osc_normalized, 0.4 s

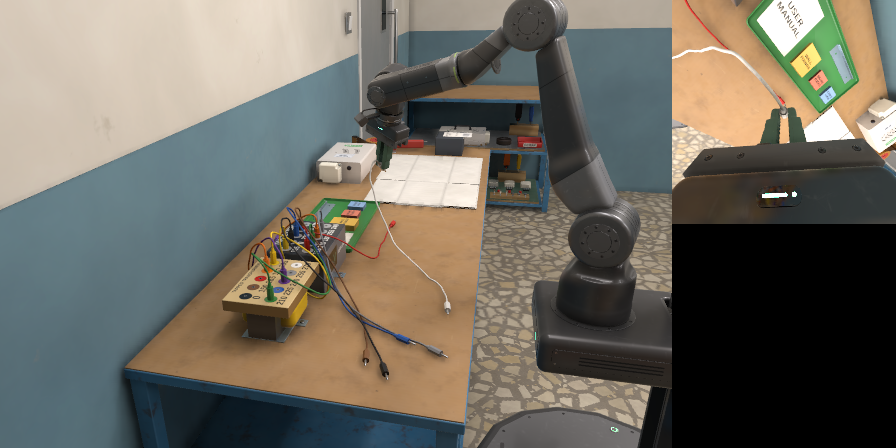R 563 -268 215, 16 -23 -96, 78 -56 26, 11. Base. Camera 294 1139 628, 25 -89 -38, -96 -26 -3

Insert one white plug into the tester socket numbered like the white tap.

[0.394, 0.427, 0.046, 0.496, -0.343, -0.361, 0.99, 0.000, 0.000, 0.000]
